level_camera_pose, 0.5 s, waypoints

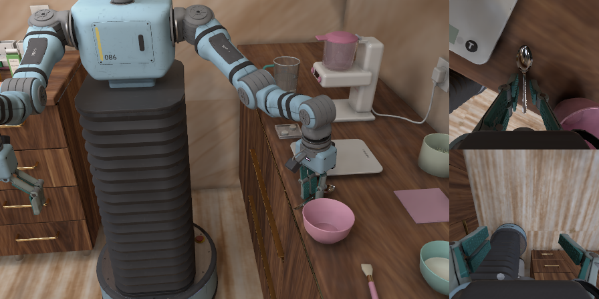R -456 557 653, 0 100 0, -100 0 -9, 120. L 214 619 783, 10 99 8, 59 1 -81, 22. Camera 640, 0 53 85, 100 1 0
R386639413500600500400500491120 L553655446510599508559501419022

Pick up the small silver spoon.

L554655446509599508559501419000
